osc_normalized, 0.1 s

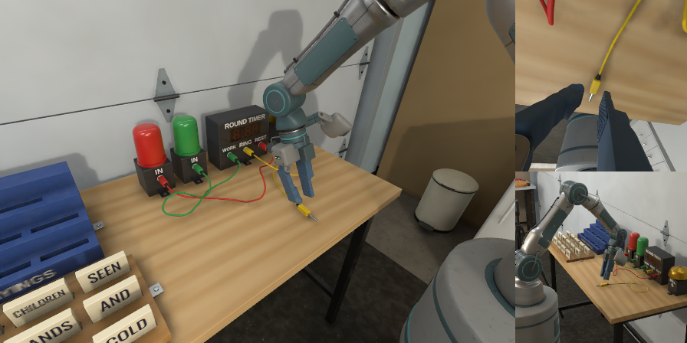R 422 246 56, -28 -23 -93, 34 -93 13, 29. Base. Camera -51 550 471, 79 -28 -55, -31 -95 4

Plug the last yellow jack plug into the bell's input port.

[0.000, 0.000, -0.056, -0.001, 0.001, -0.029, 0.36, 0.000, 0.000, 0.000]
